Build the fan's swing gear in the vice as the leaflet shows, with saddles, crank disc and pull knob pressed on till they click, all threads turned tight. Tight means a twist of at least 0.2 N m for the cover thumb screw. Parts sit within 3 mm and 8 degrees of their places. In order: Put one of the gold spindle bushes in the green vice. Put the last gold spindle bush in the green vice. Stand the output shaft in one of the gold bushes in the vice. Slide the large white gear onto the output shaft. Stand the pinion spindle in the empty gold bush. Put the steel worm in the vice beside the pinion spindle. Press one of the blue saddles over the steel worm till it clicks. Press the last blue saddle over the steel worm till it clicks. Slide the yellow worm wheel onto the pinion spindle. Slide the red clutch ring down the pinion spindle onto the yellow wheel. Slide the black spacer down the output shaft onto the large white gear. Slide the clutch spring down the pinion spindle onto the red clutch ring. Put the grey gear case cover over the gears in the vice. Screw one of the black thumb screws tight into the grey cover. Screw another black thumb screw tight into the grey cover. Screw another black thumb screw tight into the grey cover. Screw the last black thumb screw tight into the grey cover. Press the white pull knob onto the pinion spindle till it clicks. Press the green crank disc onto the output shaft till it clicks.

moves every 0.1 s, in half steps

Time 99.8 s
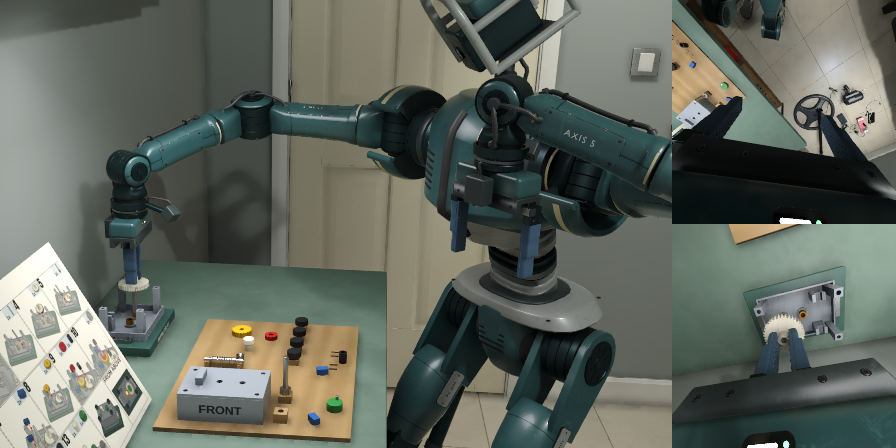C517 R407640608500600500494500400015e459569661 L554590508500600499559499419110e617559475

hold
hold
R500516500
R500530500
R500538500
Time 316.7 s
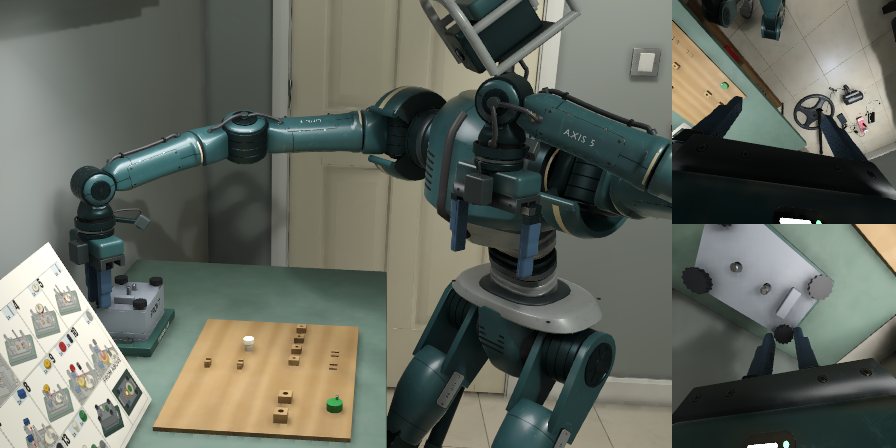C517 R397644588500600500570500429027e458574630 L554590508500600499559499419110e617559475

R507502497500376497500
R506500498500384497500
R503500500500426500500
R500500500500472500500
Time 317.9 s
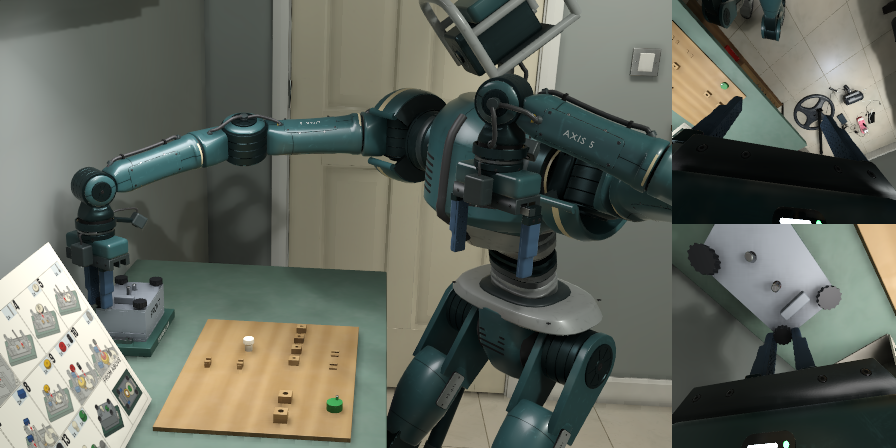C517 R397644587500600500578500437022e458575630 L554590508500600499559499419110e617559475

R495498507498624501494
R497498505500624503500e499490498
R498498507500624503500
R499498508500624503500
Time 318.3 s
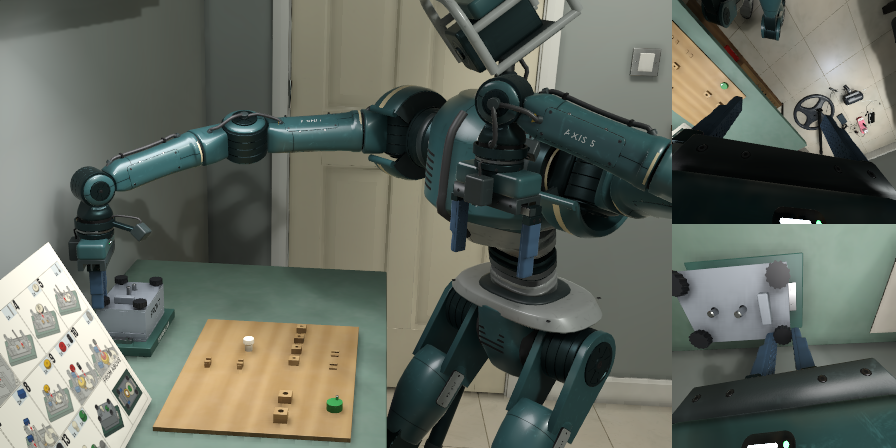C517 R397644588500600500500500400022e458574630 L554590508500600499559499420110e617559475

R501498507498616501500
R499498506498574501500
R500498503500530500500
hold
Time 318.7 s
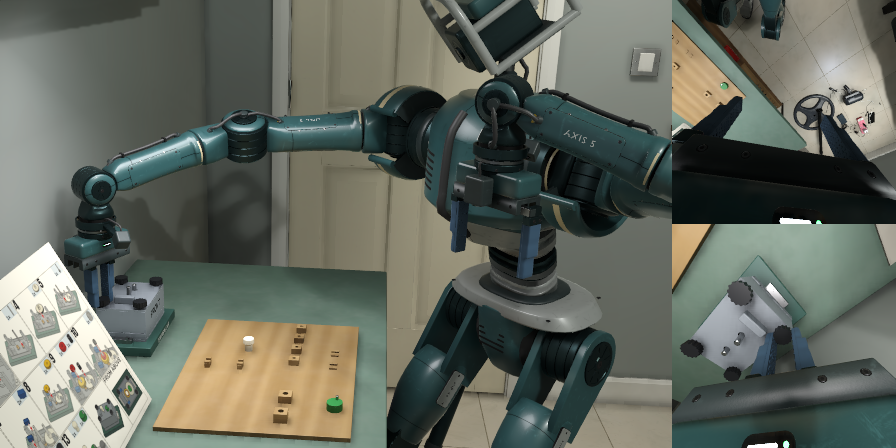C517 R397644589500600500447500415022e457574631 L554590508500600499559499419110e617559475

hold
R497498500500450500510
R497498497500400500505e499498493
R501500494502376499500
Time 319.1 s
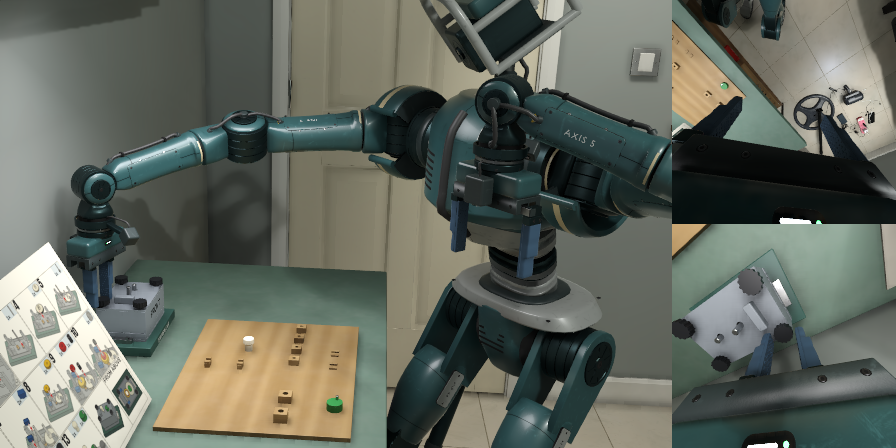C517 R397644589500600500478500403030e458574631 L554590508500600499559499419110e617559475

R501500492502376499500
R502502493502376499500
R503502495502376499500
R505500496502376499500e498500501
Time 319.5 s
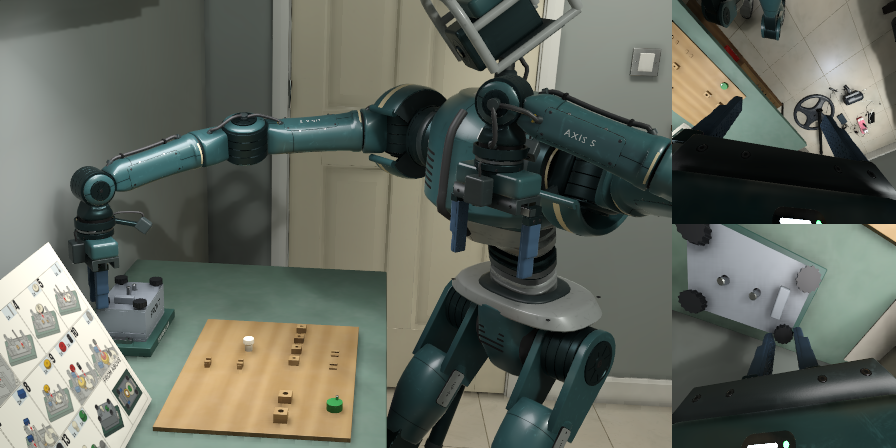C517 R397644588500600500562500422027e458575630 L554590508500600499559499419110e617558475

R506500495502376499500
R506500495502376499500
R506500498502384499500e499496506
R504500502502426499500
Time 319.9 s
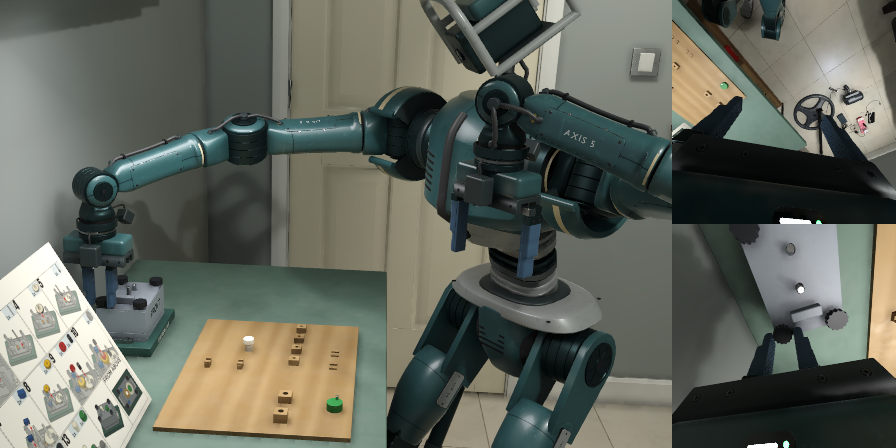C517 R398644587500600500600500497027e458575631 L554590508500600499559499419110e617559475

R501500502500472500500
R500500500
hold
R499500498500508500491
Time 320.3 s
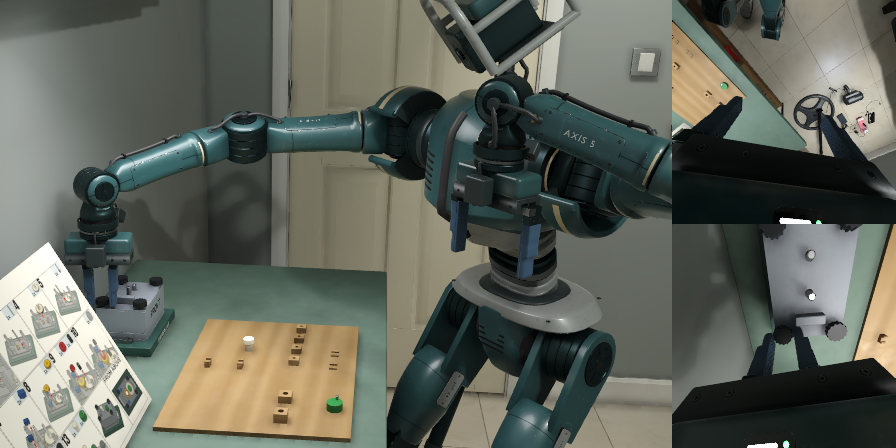C517 R398644587500600500600500510027e457575631 L554590508500600499559499419110e617559475

R497500500500550500500
R496500501498594501500
R494500502498618501500
R495500504498624501500e499496493
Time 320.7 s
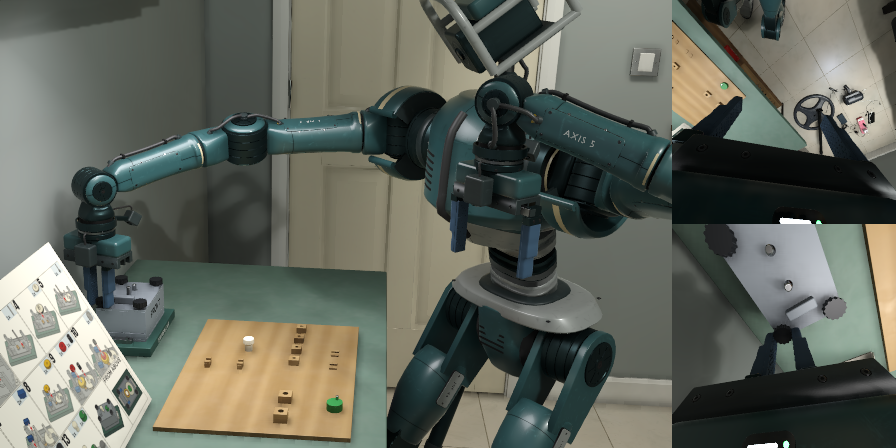C517 R398644587500600500594500466022e458575630 L554590508500600499559499419110e617559475

R494500505498624501494
R497500505498624501500
R498500507500624503500
R498500507500624503500e497490503
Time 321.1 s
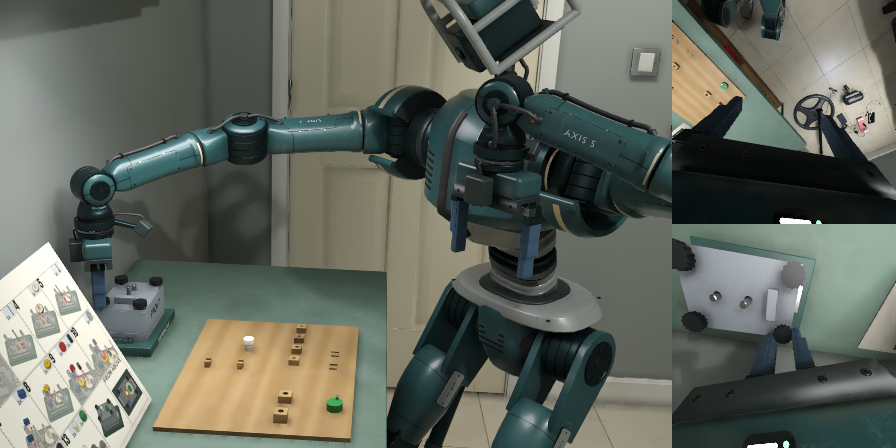C517 R397644588500600500522500402022e458575630 L554590508500600499559499419110e617559475

R501500507498624501500
R501500507498616501500
R501500504500574500500
R500500503500530500500
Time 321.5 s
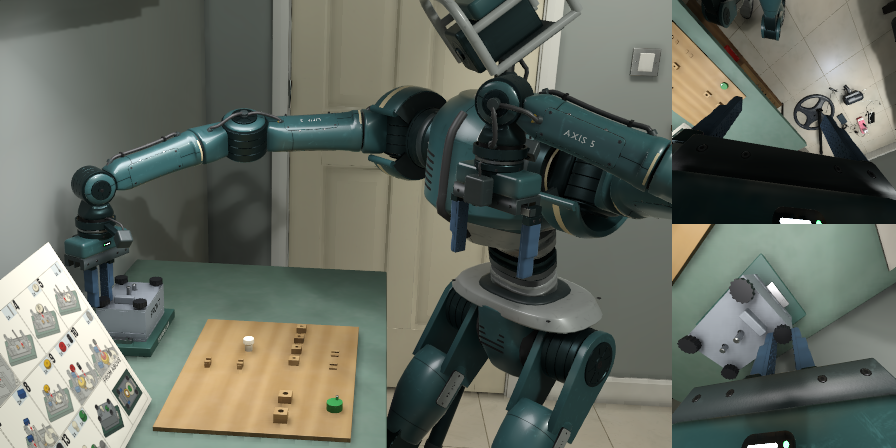C517 R397644589500600500449500414022e457574631 L554590508500600499559499419110e617559475

hold
hold
R499500498500450500510
R497500497500400500505
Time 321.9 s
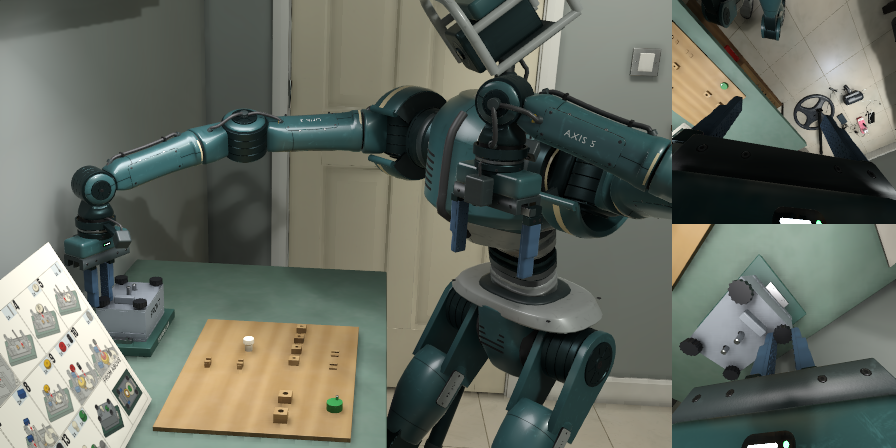C517 R397644589500600500457500410025e457574631 L554590508500600499559499419110e617559475

R499500493502378499500
R499500493502376499500e502502490
R504500492502376499500
R502498493502376499500
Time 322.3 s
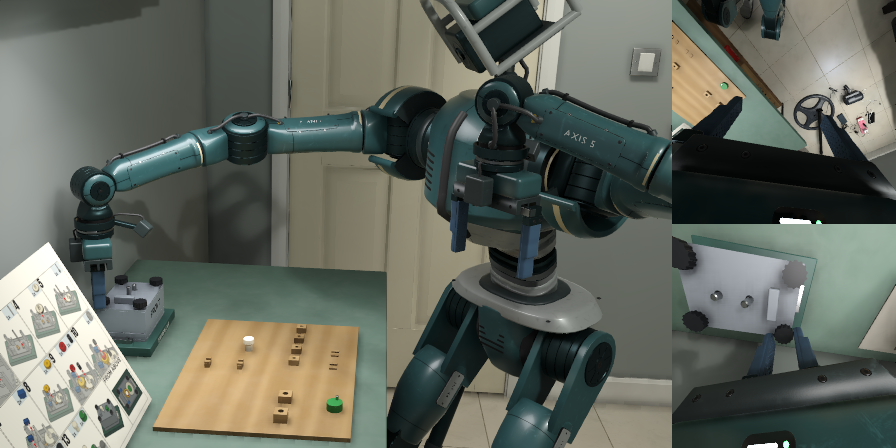C517 R397644588500600500543500410027e458575630 L554590508500600499559499419110e617559475

R503500495500376497500
R506502495500376497500e501496502
R506502498502376499500
R506498498500384500500
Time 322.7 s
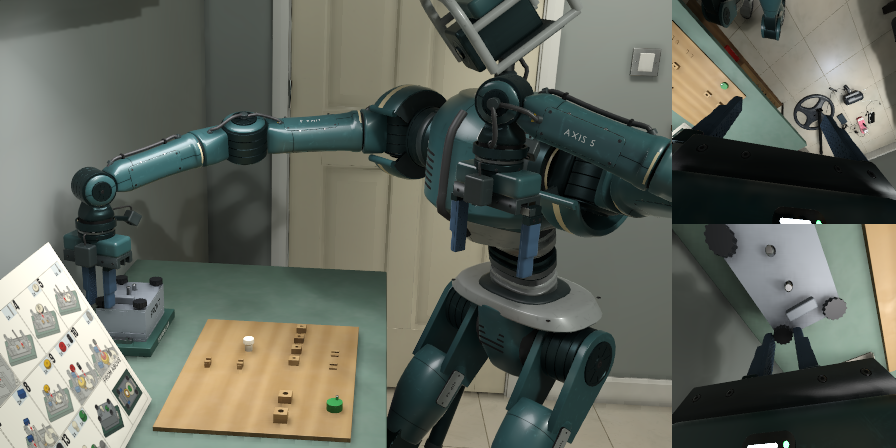C517 R398644587500600500597500477027e458575630 L554590508500600499559499419110e617558475

R504500499500426500500
R501500502500470500500
R500500500
hold
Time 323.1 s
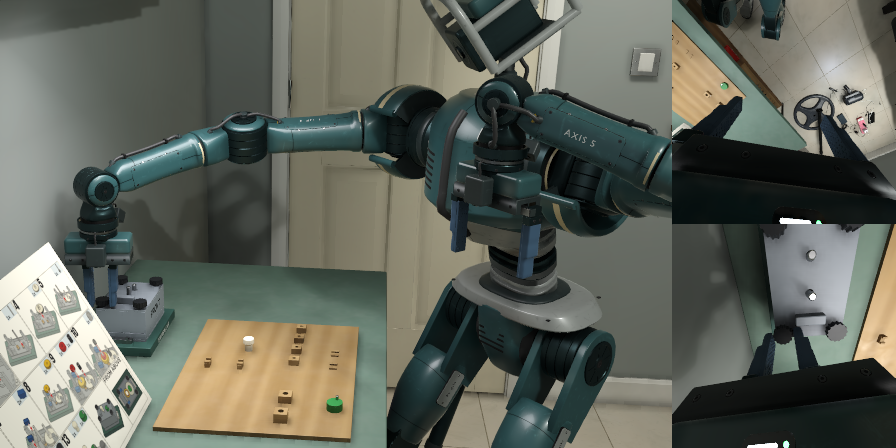C517 R398644587500600500599500511027e457575632 L554590508500600499559499419110e617559475

R500500500500510500491
R497500500500550500500
R496500501500596500500
R494500502498618501500e499498493
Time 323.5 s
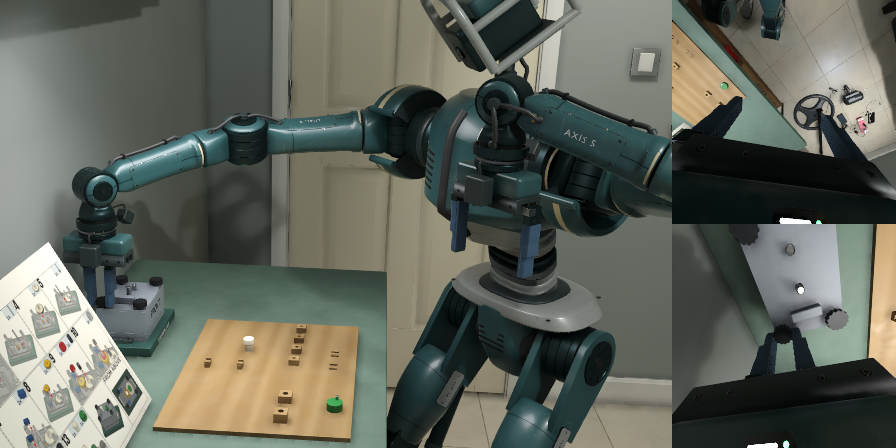C517 R398644587500600500597500476022e458576630 L554590508500600499559499419110e617559475

R495500504498624501500
R494500505500624503494
R497500505501624502500e502496496
R498500507500624503500
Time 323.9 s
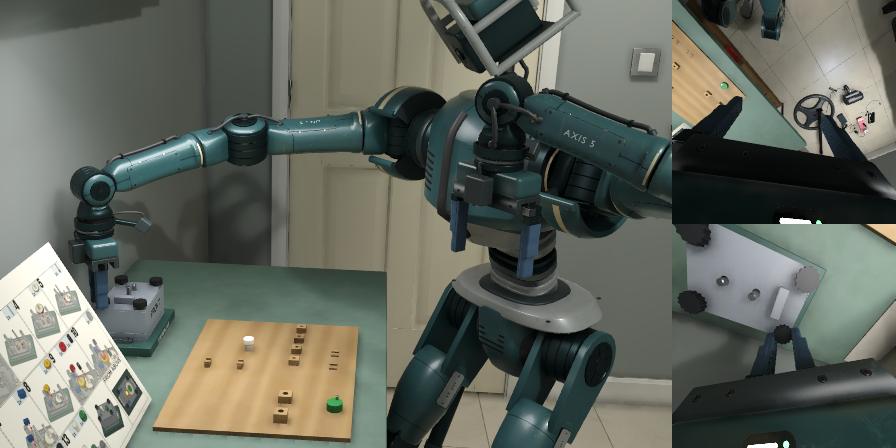C517 R397644588500600500543500410022e458575630 L554590508500600499559499419110e617559475

R498500507500624503500
R501500507498624501500e498492507
R501500507498616501500
R501500504498574501500
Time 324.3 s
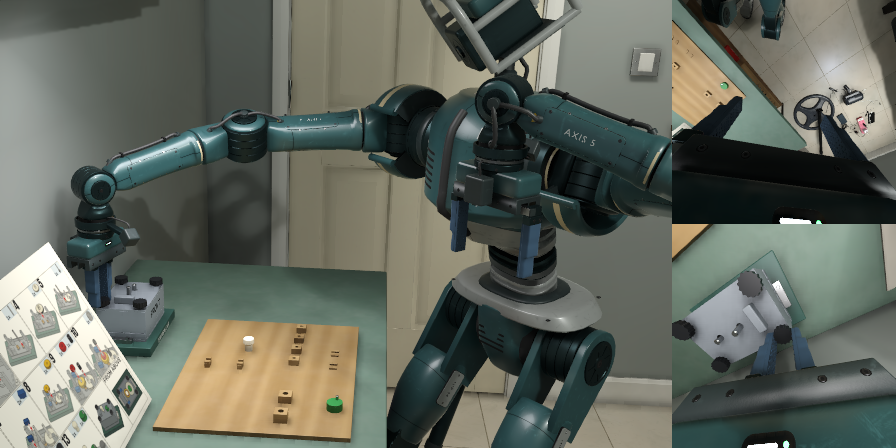C517 R397644589500600500467500406022e458574631 L554590508500600499559499420110e617558475

R500500503500530500500
hold
hold
R499500498500450500510
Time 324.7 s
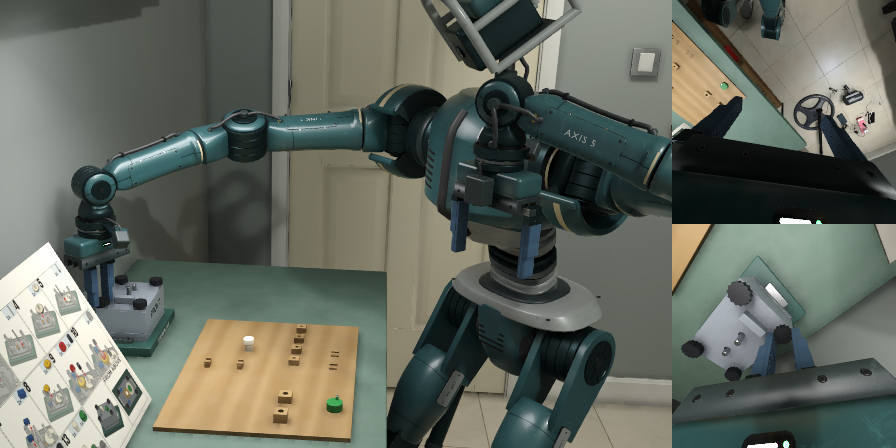C517 R397644589500600500446500416022e458574631 L554590508500600499559499419110e617558475

R497500497500400500505
R499500496502376499500
R502500493502376499500e500498490
R502500490502376499500
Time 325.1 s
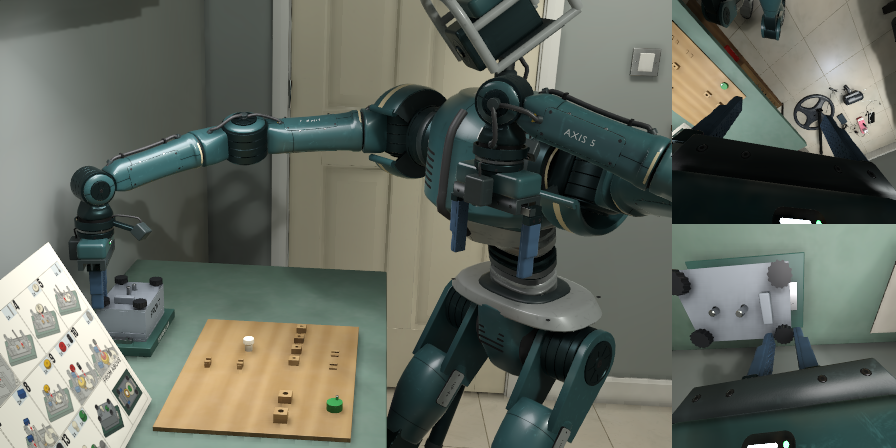C517 R397644589500600500522500402027e458575630 L554590508500600499559499419110e617558475

R502498493502376499500
R503502495502376499500
R505500496502376499500
R506500498502376499500
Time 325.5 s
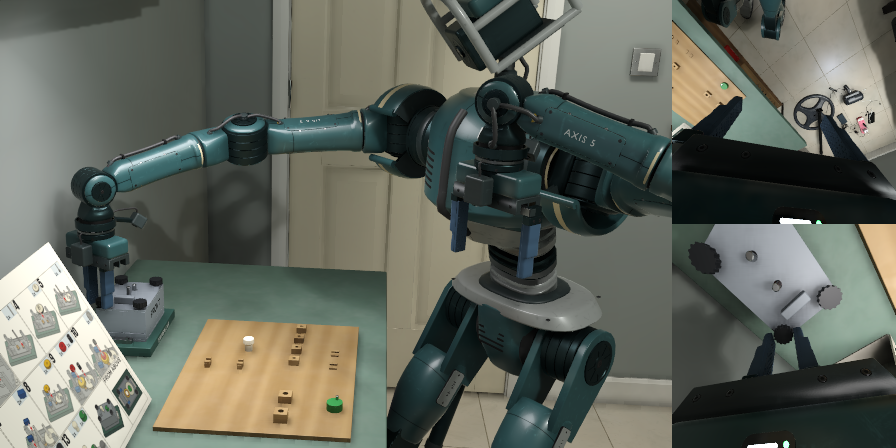C517 R397644587500600500584500446027e458575630 L554590508500600499559499419110e617558475

R506500498500384497500e499496506
R503500500500426497500
R502498499500472500500
hold
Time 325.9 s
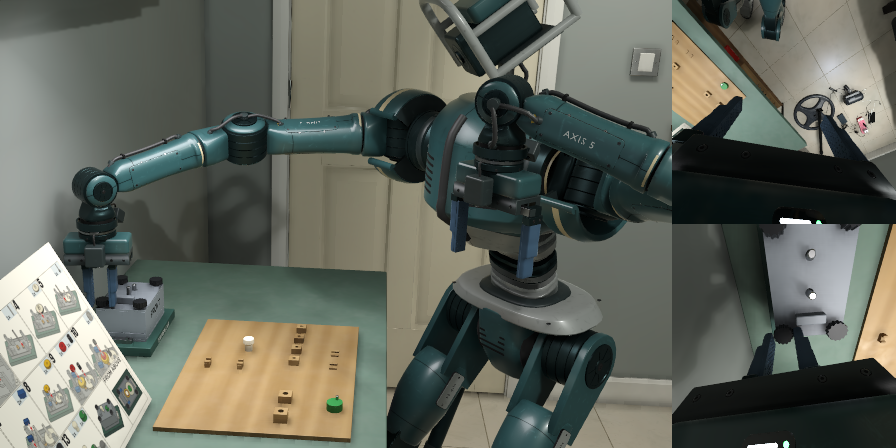C517 R398644587500600500599500510027e457575631 L554590508500600499559499419110e617560475

hold
R498502501500500500500
hold
R500500500500526500491
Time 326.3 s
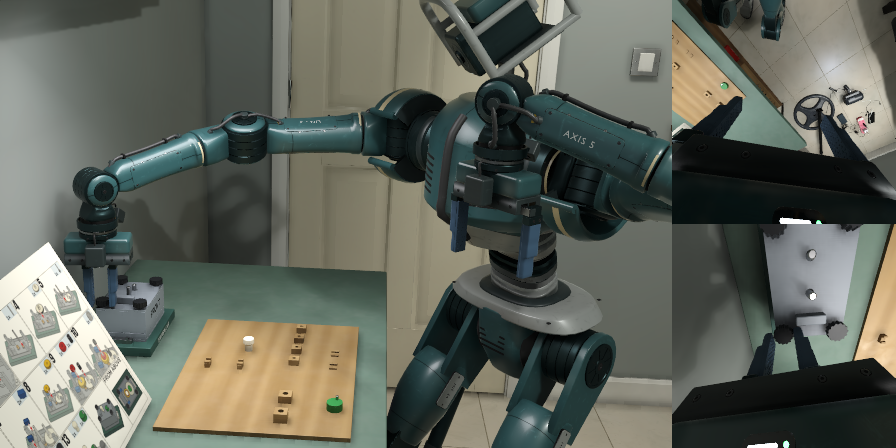C517 R398644587500600500599500510027e457575631 L554590508500600499559499419110e617560475

R497500500500574500500
R494500502498610501500
R494500502498622501500
R494500505498624501500e499492493
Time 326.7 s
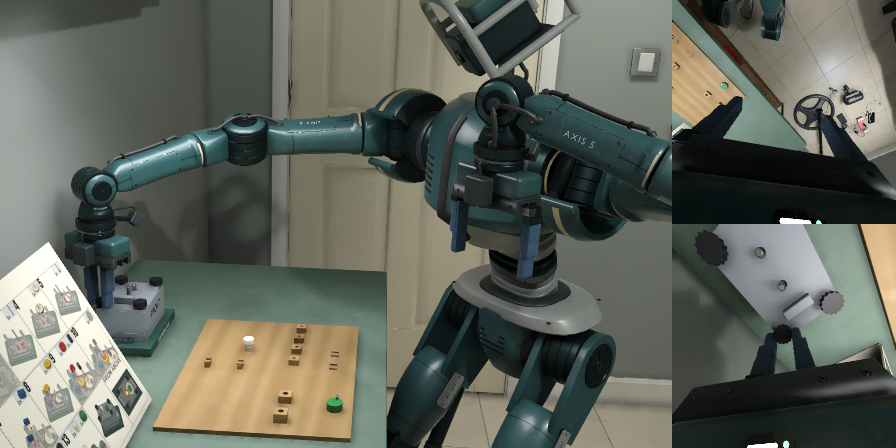C517 R398644587500600500590500456022e458576630 L554590508500600499559499419110e617560475

R495500507500624503494e499490496
R497500505501624502500
R498500507498624501500
R499500508500624503500
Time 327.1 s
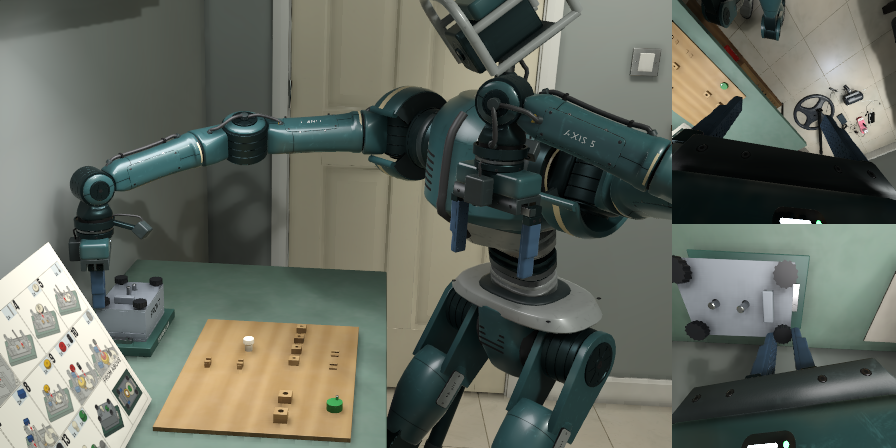C517 R397644588500600500511500401022e458575630 L554590508500600499559499420110e617559475

R501500507500624503500e499492508 Le501500502
R501500507500598500500
R501500504500550500500
hold
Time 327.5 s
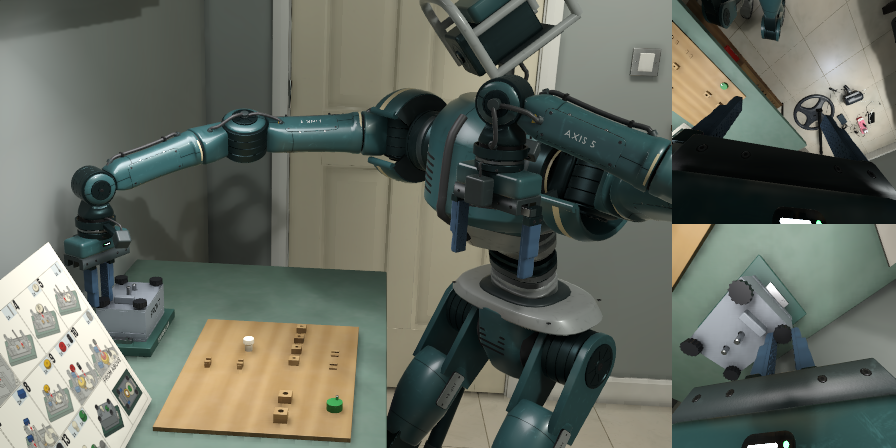C517 R397644589500600500448500415022e457574631 L554590508500600499559499419110e617559475

hold
hold
R499500498500450500510
R497500497500400500505
